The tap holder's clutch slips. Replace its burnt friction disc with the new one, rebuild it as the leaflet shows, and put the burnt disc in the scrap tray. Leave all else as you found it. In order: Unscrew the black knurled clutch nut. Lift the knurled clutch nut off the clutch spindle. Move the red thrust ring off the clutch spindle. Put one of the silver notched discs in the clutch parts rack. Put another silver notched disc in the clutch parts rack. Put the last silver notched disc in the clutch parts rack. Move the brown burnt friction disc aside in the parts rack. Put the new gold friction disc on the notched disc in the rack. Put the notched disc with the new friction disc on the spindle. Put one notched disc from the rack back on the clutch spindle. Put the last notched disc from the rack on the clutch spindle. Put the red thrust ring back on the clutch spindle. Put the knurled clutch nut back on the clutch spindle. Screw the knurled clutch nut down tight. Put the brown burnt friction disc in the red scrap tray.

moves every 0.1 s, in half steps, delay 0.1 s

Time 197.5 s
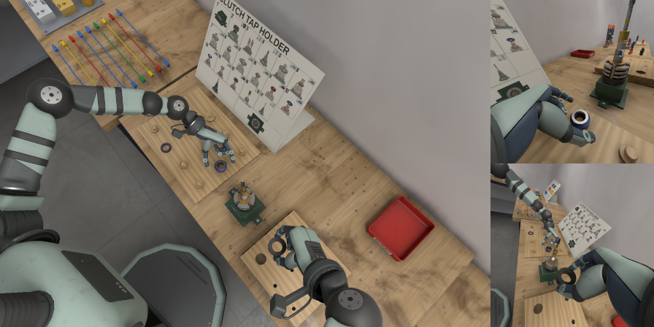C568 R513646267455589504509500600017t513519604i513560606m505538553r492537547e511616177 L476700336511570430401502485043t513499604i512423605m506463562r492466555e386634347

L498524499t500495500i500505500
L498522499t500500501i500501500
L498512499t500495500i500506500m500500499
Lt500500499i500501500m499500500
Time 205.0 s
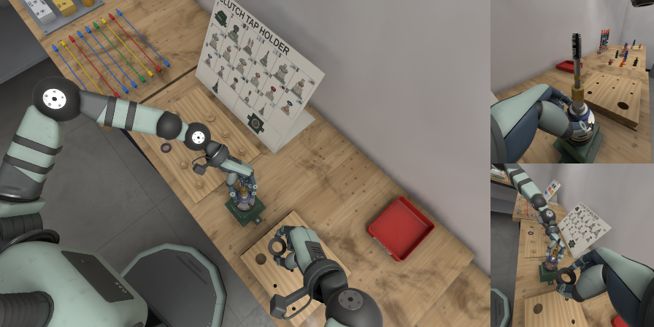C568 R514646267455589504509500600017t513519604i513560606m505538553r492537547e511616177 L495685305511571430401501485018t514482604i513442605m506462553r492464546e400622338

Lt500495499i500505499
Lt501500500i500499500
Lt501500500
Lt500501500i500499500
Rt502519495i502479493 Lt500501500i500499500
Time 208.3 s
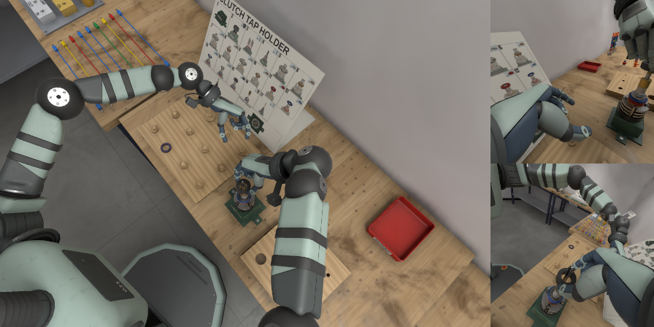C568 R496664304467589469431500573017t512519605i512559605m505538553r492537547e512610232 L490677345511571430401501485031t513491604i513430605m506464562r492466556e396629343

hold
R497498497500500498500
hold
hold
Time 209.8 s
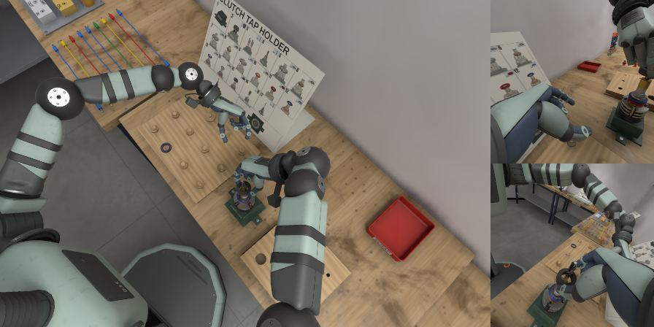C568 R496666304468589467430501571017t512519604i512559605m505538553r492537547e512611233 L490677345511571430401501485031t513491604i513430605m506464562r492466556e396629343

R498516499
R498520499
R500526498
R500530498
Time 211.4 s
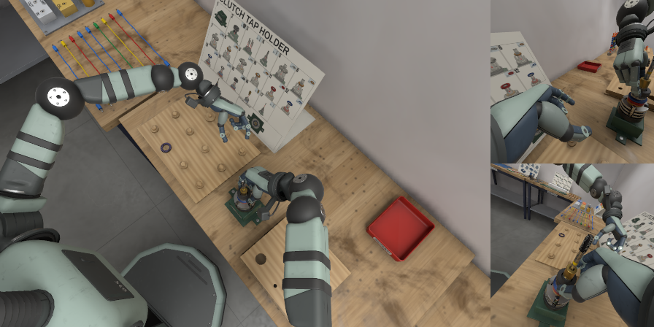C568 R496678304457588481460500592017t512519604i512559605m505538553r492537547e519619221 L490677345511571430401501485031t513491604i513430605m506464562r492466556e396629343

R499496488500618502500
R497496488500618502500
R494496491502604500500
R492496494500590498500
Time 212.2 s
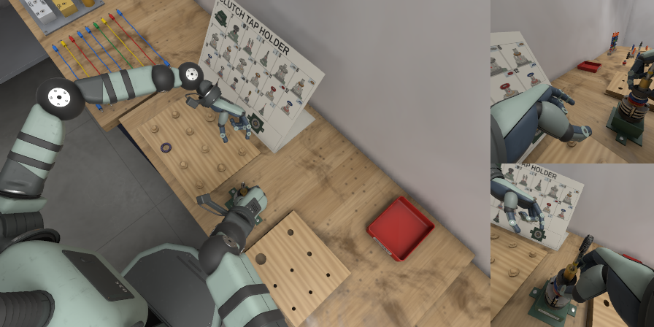C568 R496678303476588541587501549017t510519604i512559605m505538553r492537547e512605218 L490677345511571430401501485031t513491604i513430605m506464562r492466556e396629343

R489500498498592500500e378454636
R489502498498604500500e347460626
R489504498498608500500e330474606
R490502500498604500500e344498586
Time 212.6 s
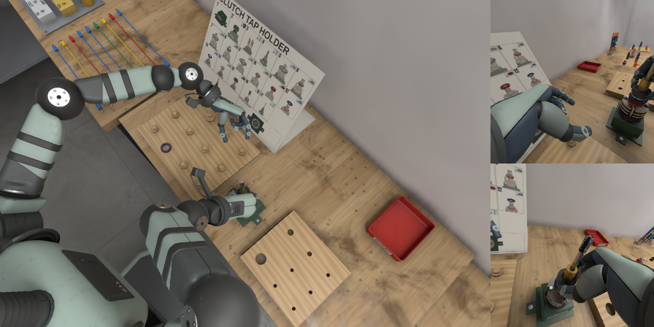C568 R496678303506588547599501485017t511519604i512559605m505538553r492537547e486593245 L490677345511571430401501485031t513491604i513430605m506464562r492466556e396629343

R492502502498584500500
R494502501498560500500
R498504499499532502500t504520495 L503500495498500500500
R497504497500512502500
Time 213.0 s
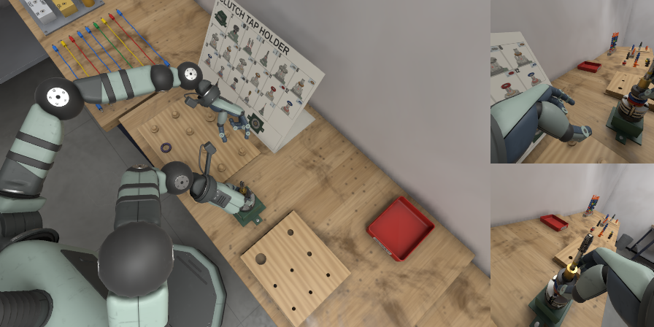C568 R496678303533588534572500430017t511519604i512559605m505538553r492537547e463595259 L489677345511571430401501485031t513491604i513430605m506464562r492466556e396629343

L499498496
R498502499
Rt502516496i503484496
R500500498t500506499i501494499
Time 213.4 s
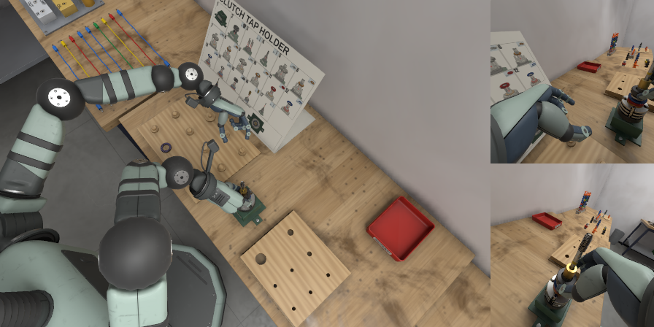C568 R496678303535588533568500426017t512519604i512559605m505538553r492537547e463596260 L490677345511570430401501485031t513491604i513430605m506464562r492466556e396629343

R500498498499496502500t500499500i499500500
R501498498498486500500i499500500e495490489
R501498498500474500500t500499500i500500499
R503498495500448500500t500499500
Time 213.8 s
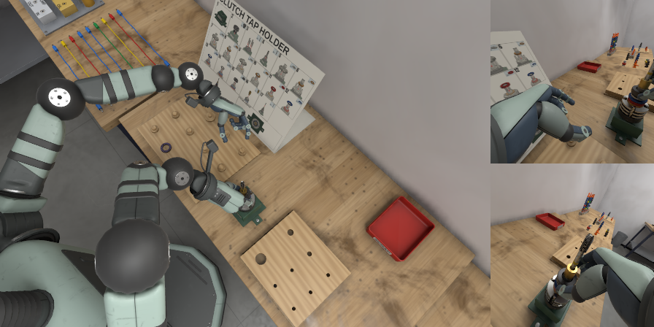C568 R496678303532588534573500431020t512517605i512562605m505538553r492537547e462595259 L490677345511570429401501485031t513491604i513430605m506464562r492466556e396629343

R504498493500420500500t500497500i500501500e557464437
R506496492502400500500t500496500i500503500
R507496494502390501500
R507496496502398500500i500502500m500499502r500499502
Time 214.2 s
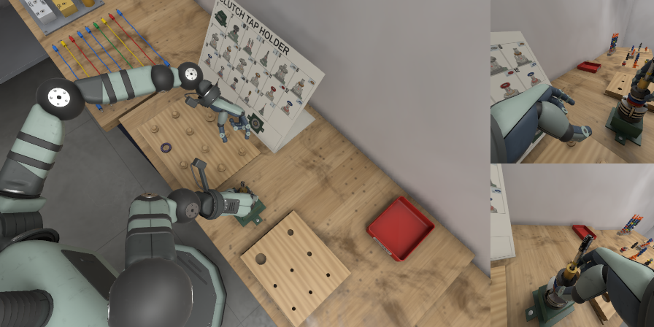C568 R496678303507588546599500485024t512515605i512564605m505538553r492537547e472588246 L490677345511570429401501485031t513491604i513430605m506464562r492466556e396629343

R507496496502410500500i501500500m500499505r500498505
R506496499502418500500r500497505
R506496501502418500500m500500505r500498505e623576387
R507496503501418498500t500501500m500500505r500499504
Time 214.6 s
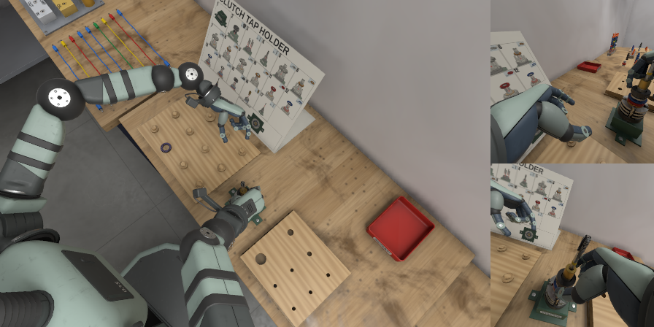C568 R496677303476588541587501549025t512513605i512565605m505537557r492534551e497591222 L490677345511570430401501485031t513491604i513430605m506464562r492466556e396629343

R507498503500414498500r500500503
R505500505500400498500
R504500507500388500500m500500501r500500501
R502502508502382500500
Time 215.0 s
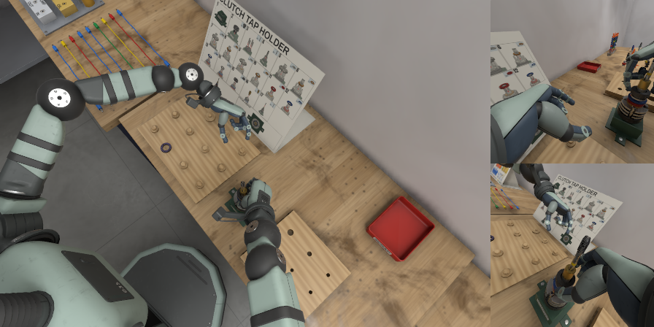C568 R496678303454588513528500596024t512514605i513565605m505537562r492534555e516610207 L490677344511570430401501485031t513491604i513430605m506464562r492466556e396629343

R498502509502382500500
R496502507500388498500
R493500506500400498500
R492500502500422500500
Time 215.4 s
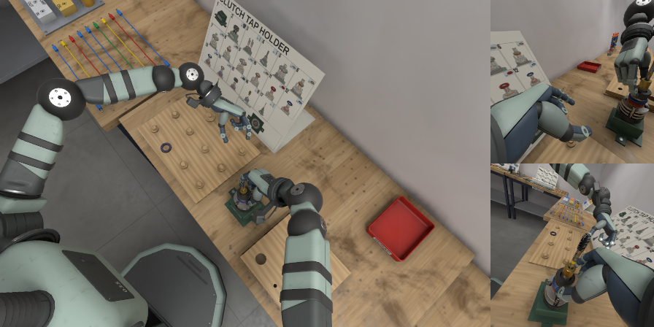C568 R497678303458588480457500590024t512514605i513565605m505537562r492533555e516612221 L490677345511570430401501485031t513491604i513430605m506464562r492466556e396629343

R494500499500446500500
R496498499500472500500
hold
hold
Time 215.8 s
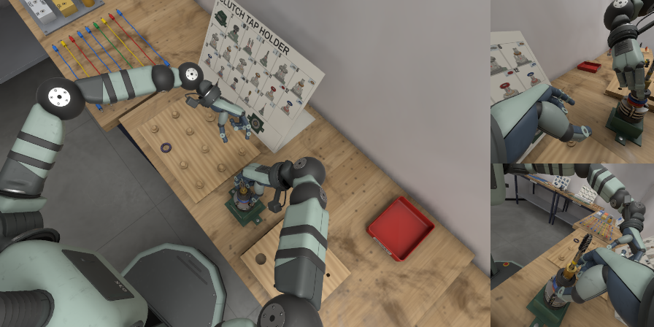C568 R497678304467588467429499571024t512514605i513565605m505537562r492533555e512614235 L490677345511570430401501485031t513491604i513430605m506464562r492466556e396629343

hold
Rt500504500i500497500
R498500499500504500500t500505500i500496500
R500500498500506500500t500505500i500496500
R499498496500508500500t500505500i500496500
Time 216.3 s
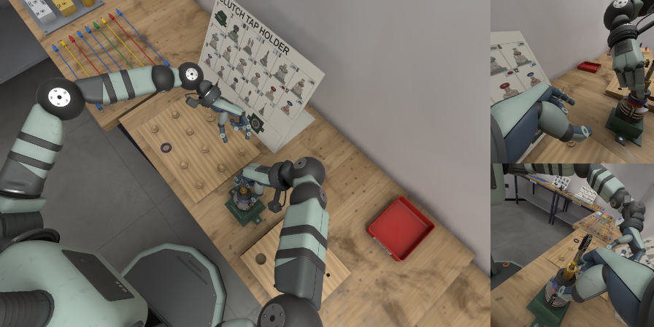C568 R496678304466588468430499572020t512517605i513563605m505537562r492533555e513614235 L490677345511570430401501485031t513491604i513430605m506464562r492466556e396629343

R499498496500518500500t500503499i500498500
R499498496500532500500t501510498i501490498m500500499r500501499
R501496494500558500500t502517496i502483496m500500497r500500497
R502496491500582500500t503519495i502481495
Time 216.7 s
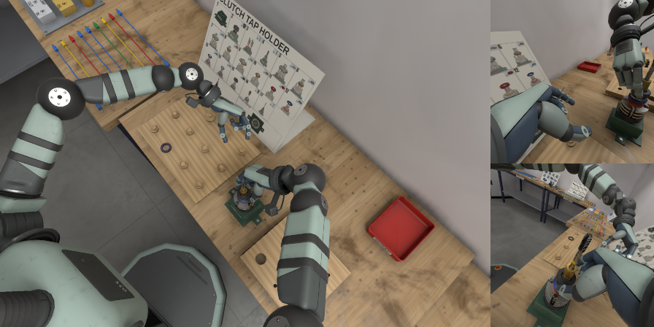C568 R497678304462588472440500580017t512519604i513561605m505537562r492534555e514613230 L490677345511570429401501485031t513491604i513430605m506464562r492466556e396629343

R502496489500600500500t503520494i502481495m500500497r500500498
R500494490500610500500m500500497r500500498
R498494490500616500500i503480494r500500498
R496496491500614500500m500500497r500500498
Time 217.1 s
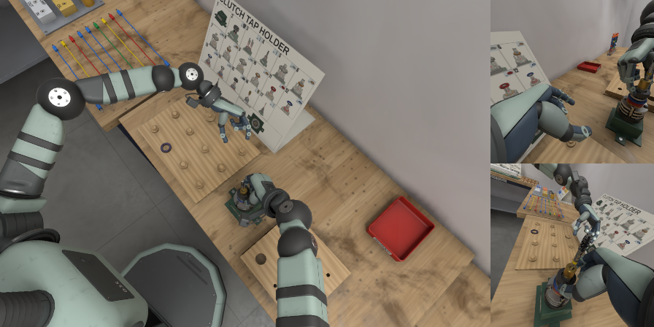C568 R496678303453588502506500600016t511521604i512561605m505537558r492534552e516610210 L490677345511570430401501485031t513491604i513430605m506464562r492466556e396629343

R494496493500602500500e474464512
R493494496500590500500t504519495m500500498r500500498e462454550
R493496497500584500500t505519495m500500498
R491496498500582500500
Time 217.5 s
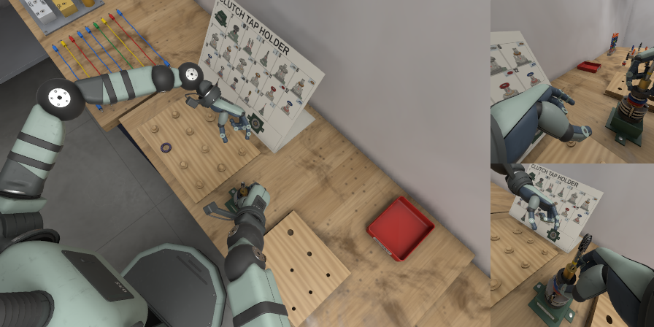C568 R496678302467588534572501569016t511521604i513561605m505537555r492534550e510603210 L490677345511570430401501485031t513491604i513430605m506464562r492466556e396629343

R491498498500582500500m500501498r500501499e391436622
R490498500500586500500e388462627
R492500502498598500500e382486628
R492500502498608500500e381506623
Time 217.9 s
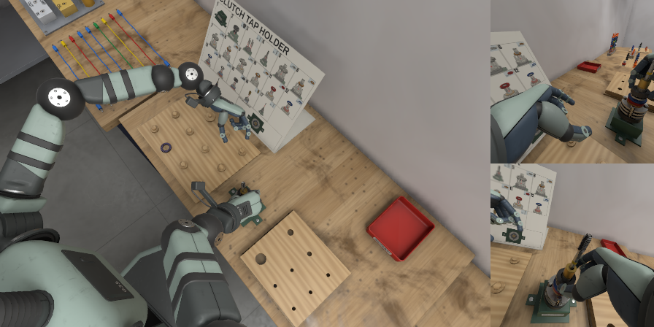C568 R496678302492588546599501516016t512520604i513560605m505538553r492534548e489589233 L490677345511570430401501485031t513491604i513430605m506464562r492466556e396629343

R492502500498606500500t504520494i502481495r500501499e385520603
R492502502500596500500e409532585
R494502501500578500500e448540568
R496502501500552502500
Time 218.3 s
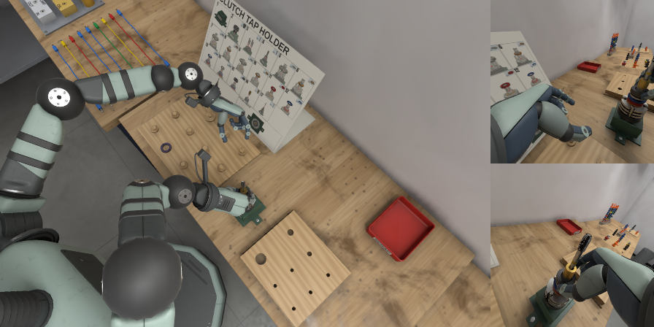C568 R496677303526588540584500445017t512520605i512560605m505538553r492535547e466592254 L489677345511570429401501485031t513491604i513430605m506464562r492466556e396629343

R498502499500526502500
hold
hold
hold
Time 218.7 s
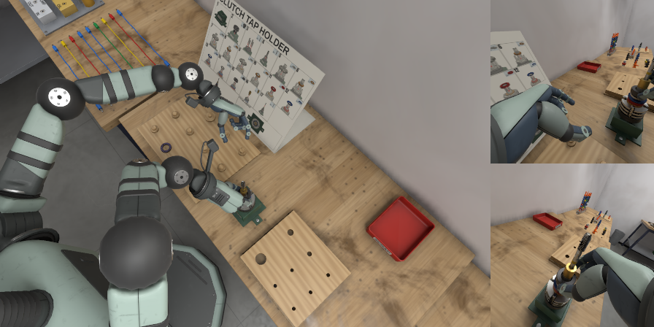C568 R496678303535588533568500427016t512520605i512560605m505538553r492536547e463596260 L490677345511570429401501485031t513491604i513430605m506464562r492466556e396629343

hold
R501500498t503518495i502482495r500501500
R501500498500496502500t501508498i501492498e497498497
R501500498500486500500t500499500i501500500r500499500e493488487
R503500495500472500500i500501500r500499500
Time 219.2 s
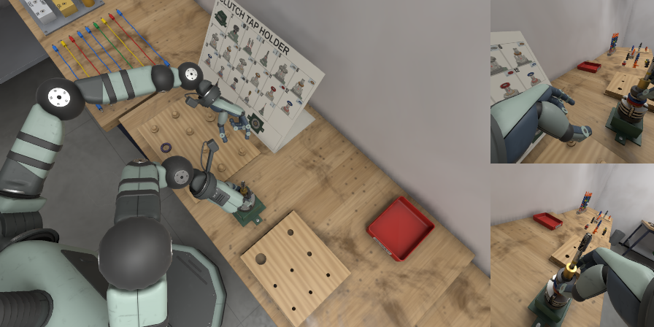C568 R496678303534588533569500428017t512520605i512560605m505538553r492536547e463596259 L490677345511570429401501485031t513491604i513430605m506464562r492466556e396629343

R505500495500444500500i500501500
R507500494500418500500t499500500e561466434
R506496492502398501500t499499500i500501500e589468413
R506494492502390501500t499496499i500504500e615480393
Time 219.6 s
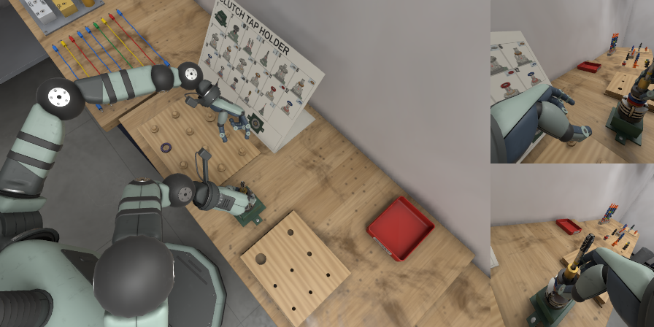C568 R496678303519588543591500459020t513517605i512563605m505538553r492535547e468590250 L490677345511570429401501485031t513491604i513430605m506464562r492466556e396629343

R505494495502398500500i501503500e624504389
R505496497501410498500t500496500i500502500m500499502r500500502
R506496501501418498500t500498500i500499500m500500505r500499504
R506496501502420500500t501500500i500499500m500500505r500499505
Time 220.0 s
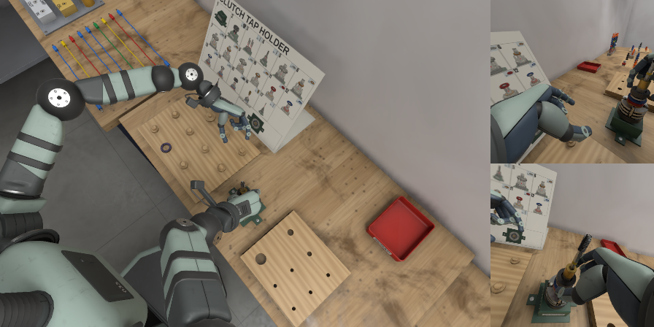C568 R496678302485588544595500531025t512514604i512565605m505538553r492535547e492589227 L490677345511570430401501485031t513491604i513430605m506464562r492466556e396629343

R506498501500420500500m500500505r500499505
R507498503500414498500m500500505r500499504
R505500505500400498500m500499504r500500503
R502500508502386500500r500500502
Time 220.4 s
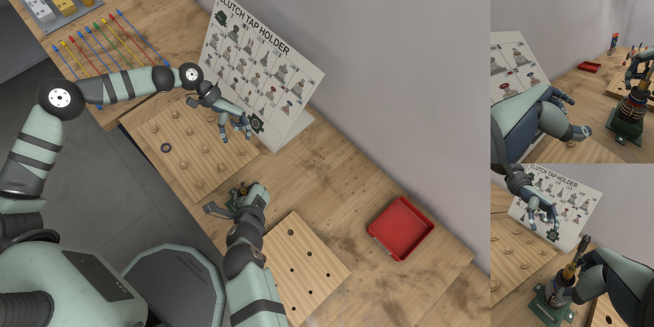C568 R496678303462588528561501579025t513514604i512565605m505537559r492534553e512604207 L490677344511570430401501485031t513491604i513430605m506464562r492466556e396629343

R502500508502380500500
R498500509500382500500m500500501
R494502508500390498500
R493502506500402500500
